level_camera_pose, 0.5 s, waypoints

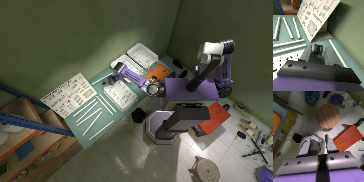R 596 1095 729, 0 98 17, 100 0 -1, 44. L -377 1157 653, -89 40 -20, -22 0 97, 44. Base. Camera 1259, -2 90 44, 100 2 0
R649774432500598517600500499044 L406789413411540480478500597044 B500500500

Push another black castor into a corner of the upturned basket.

R650774432500598518600500499044 L412785414411541480478500597044
